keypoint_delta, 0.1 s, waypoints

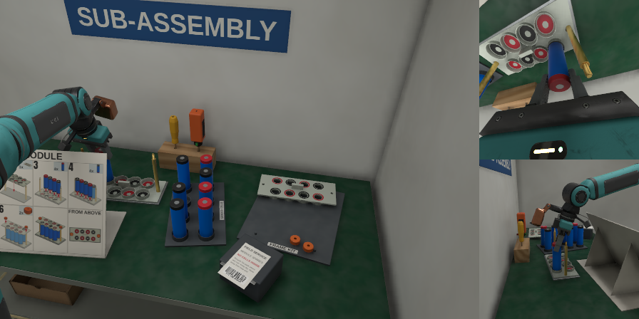R -422 664 955, 8 94 32, -96 -1 27, 37. Camera 1587, 1 58 82, 100 -2 0

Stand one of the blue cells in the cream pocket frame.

R500500500510500497490500503
